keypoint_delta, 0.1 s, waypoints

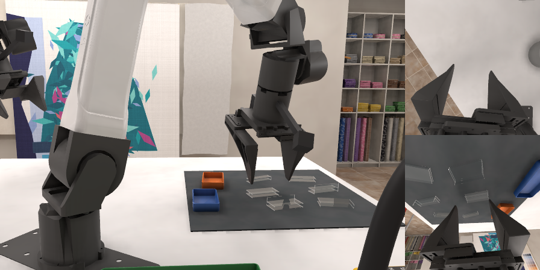R 118 162 577, -9 95 32, -95 1 -30, 68. L -359 65 705, 45 87 -22, -62 12 -77, 75. Camera 1109, 0 16 99, 100 -1 0

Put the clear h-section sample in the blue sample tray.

R493510499505500502497500499
